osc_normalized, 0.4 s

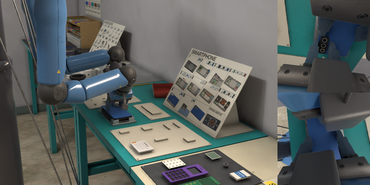R 349 1 44, 0 62 -78, 100 0 0, 60. L 376 52 38, 0 0 -100, -100 0 0, 26. Base. Camera -170 -1396 585, 39 87 -31, 91 -41 0

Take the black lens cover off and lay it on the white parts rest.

[0.000, 0.000, 0.000, 0.000, 0.000, 0.000, -0.28, -0.002, -0.001, -0.001, -0.010, 0.006, 0.000, 0.64, 0.000, 0.000, 0.000]
